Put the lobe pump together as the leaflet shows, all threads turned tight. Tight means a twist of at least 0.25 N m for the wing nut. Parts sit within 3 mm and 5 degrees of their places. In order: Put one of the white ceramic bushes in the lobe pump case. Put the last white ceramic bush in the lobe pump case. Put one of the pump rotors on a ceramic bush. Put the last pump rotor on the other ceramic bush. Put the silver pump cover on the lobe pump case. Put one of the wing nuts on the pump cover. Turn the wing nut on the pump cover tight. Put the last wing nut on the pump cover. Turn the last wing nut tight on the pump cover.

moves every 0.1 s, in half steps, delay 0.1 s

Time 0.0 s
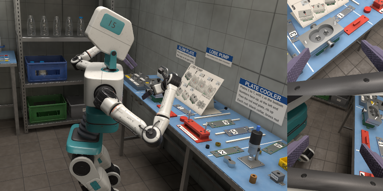C521 R526648636471559576587483547128e522661536 L495649774572566480483490402128e393643752

hold
R500496500 L500494500
R500482500e500482500 L500482500e500482500
R500466500e500464500 L500466500e500466500
R500454500e501456502 L500454500e501456502
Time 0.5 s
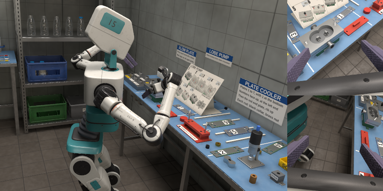C521 R526645636471558576587483547128e522659536 L495646774572566480483490402128e393641752

R500448500e503452503 L500448500e503452503
R500448500e503452501 L500450500e501452502
R500458500e500458500 L500458500e500458500
R500460500e500460500 L500460500e500460500
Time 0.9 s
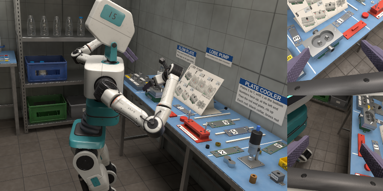C521 R526633636471559576587483547128e523646536 L495634774572566480483490402128e393629753

R500466500e497462499 L500466500e499462498
R500478500e494472496 L500478500e496470495
hold
hold
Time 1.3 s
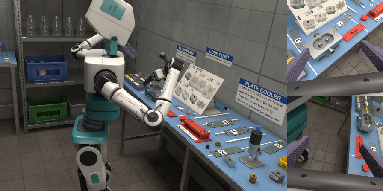C521 R525628636471559576587483547128e522641536 L495629774572566480483490402128e393623752

hold
hold
hold
R515514453485520500460
R530528404469542497460
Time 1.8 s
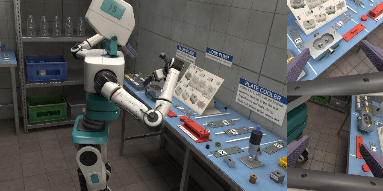C521 R526628635472560575588484546128e520639532 L495629774572566480483490402128e393623752

R534530381466550496460
R534528381469550497500
R535526383469552497460
R532524381471554497460
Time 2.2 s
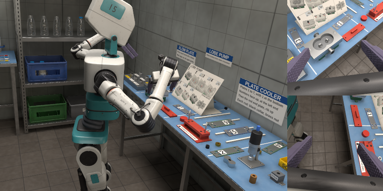C521 R534635609501577564599489512092e503631515 L495629774572566480483490402128e393623752

R531520378475556497460
R530518376480556497460
R527514375481556497479
R525510374483558496500
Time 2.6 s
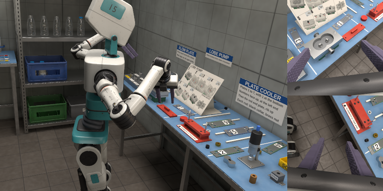C521 R541639582526586543595485472044e478619504 L495629774572566480483490402128e393623752

R520508373485558495500e376422492
R518508372487558494500e392436505
R518504372491560495500
R515502371493560494500
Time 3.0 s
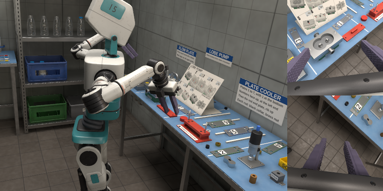C521 R546641554543588519573478436044e454604504 L495629774572566480483490402128e393623752

R510502371496558495500
R505502373496558495500
R503502374499560496500
R501502374500560496500
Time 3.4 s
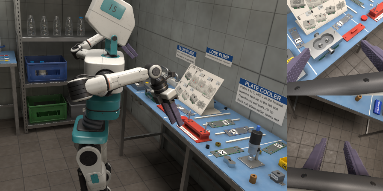C521 R548641529550587499542474413044e445599507 L495629774572566480483490402128e393623752

R499500375502558495500
R497500374503558497500e501492502
R495502375505558496500
R494504377506558498500
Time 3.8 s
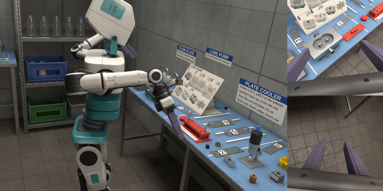C521 R548641501547586479499476403044e443595508 L495629774572566480483490402128e393623752

R490504379508558499500
R488506380508558499500
R487508378508558499500
R490508390511552500500
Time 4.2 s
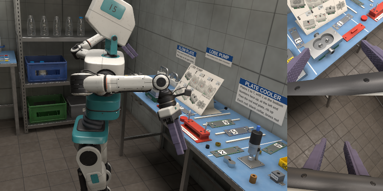C521 R546643471533587465452483414044e451595507 L495629774572566480483490402128e393623752

R495506433507532501500
R498504479
hold
hold
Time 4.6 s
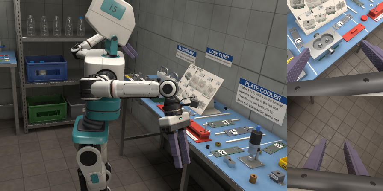C521 R544644459525589463436487424044e457597505 L495629774572566480483490402128e393623752

hold
hold
hold
R501502502
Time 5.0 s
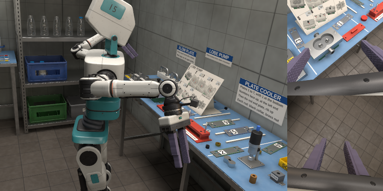C521 R544644459526589462436486424044e456597505 L495629774572566480483490402128e393623752

R503502501
hold
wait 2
B500500501
B501500505
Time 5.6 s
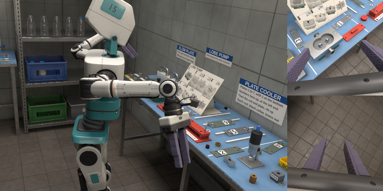C521 R545644459526589462437486424044e457597505 L495629774572566480483490402128e393623752

B503500511
B504500517
B505500522
R501500502 B507500528
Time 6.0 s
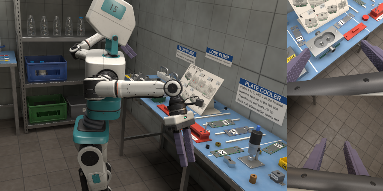C521 R551644462527589463439486422044e462597506 L492629776573566482486490402128e390623751

L498500501 B508500533
R503500501 B509500539
B510501544
B512501548
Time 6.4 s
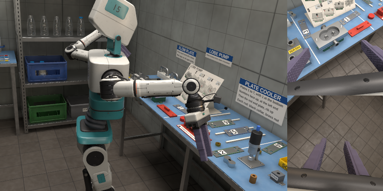C521 R575644477531589467449486415044e484597510 L479629781574566491497490401128e380623743

R501500502 B513501552
R503500501 B513501557
B514501562
L498500501 B515500565
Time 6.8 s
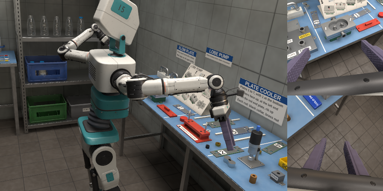C521 R606644502536589472463486408044e512597521 L460629786575566504514490401128e369623732

R501500502 B516501568
L500500500 B517501572
B518501575
R501498502 B518501577
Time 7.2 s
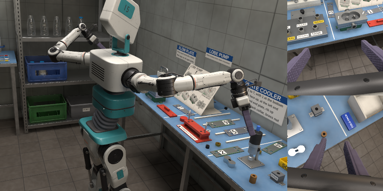C521 R635644536540589479481486403044e535597534 L439628788573566517532490406128e360623719

B519502579
B519502581
L500502500 B519501583
B520501584
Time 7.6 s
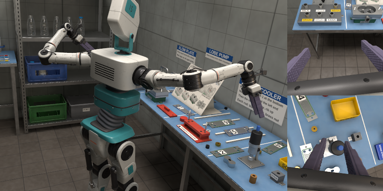C521 R664644594544589491508486401044e573598569 L407629783565566537556490418128e350623693

L499500498 B520502584
B520502584
B520501584
B520501584
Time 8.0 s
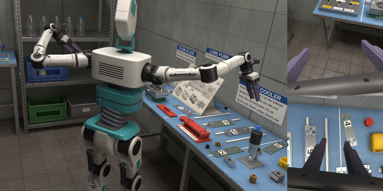C521 R677644655545589503533486407044e595598607 L380629771554566552576490435128e348623669

B519502583
B519502582
B519501580
R500500500 B518501578
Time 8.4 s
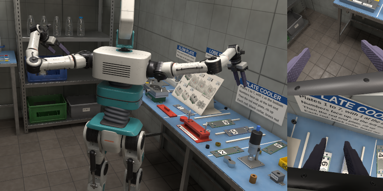C521 R674644715543589514556486418044e606597648 L357629752539566564589490457128e352623645

B517501575
R500500500502500499500 B517501572
B517501569
B516501566
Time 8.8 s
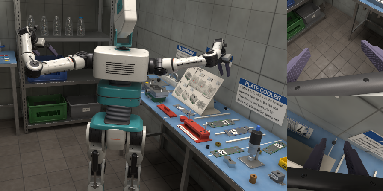C521 R660644761539589523571486431044e608597677 L342629734525566571596490475128e357623630

L501500502 B515501563
R499498498 B514501559
B512501554
B511501549
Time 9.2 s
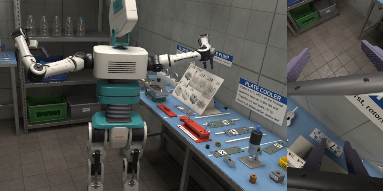C521 R636644807534589531584486448044e602597716 L331629712509566574599490497128e369623612

R502500499 B511500544
R502500499 B510500540
R502500499 L501500502 B508500535
B506500529
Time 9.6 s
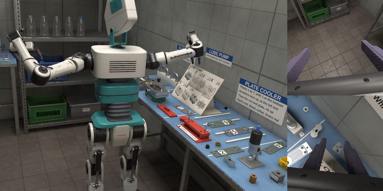C521 R617644831529589535590486459044e596597735 L327629697499566575599490510128e377623604

L500500500 B505500523
R502500499 B505500518
R502500499 L499500503 B503500513
R502500499 B502500507
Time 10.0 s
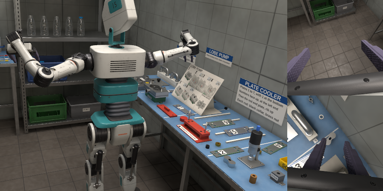C521 R607644842527589537593486465044e592597743 L326629690495566575598490516128e381623601

R501500497 B503500502
B513500500
B527500499
B541500499
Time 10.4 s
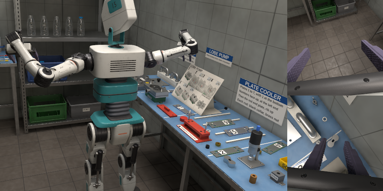C521 R604644845526589538593487466044e591597746 L325628690494566575598490517128e381623602

L499502507 B551500499
B557500499
B558500498
B554500498
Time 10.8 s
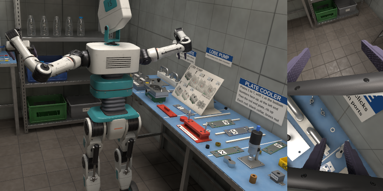C521 R595644864527589537593486466044e582597765 L316629710494566575598490517128e371623621

B545500499
B534500500
B520500500
hold
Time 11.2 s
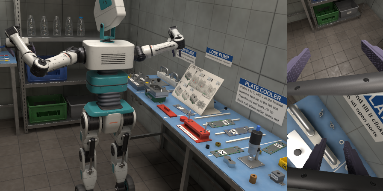C521 R587644882527589537593486466044e573597783 L307629730495567574598490517128e362623640

hold
hold
hold
hold
